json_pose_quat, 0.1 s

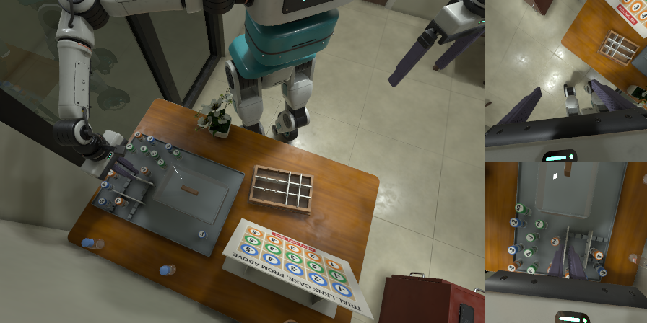R 275 -647 79, 10 11 -99, 72 -70 0, 12. L 420 133 380, 0 0 -100, 0 -100 0, 128. Base. Camera 652 -419 852, -34 15 -93, 38 93 1
{"right": {"position": [0.275, -0.647, 0.079], "rotation": [0.030, -0.919, -0.388, -0.066], "gripper": 0.012}, "left": {"position": [0.420, 0.133, 0.380], "rotation": [0.000, 1.000, 0.001, 0.000], "gripper": 0.128}, "base": [0.000, 0.000, 0.000]}

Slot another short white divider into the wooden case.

{"right": {"rotation": [0.029, -0.919, -0.387, -0.065]}}
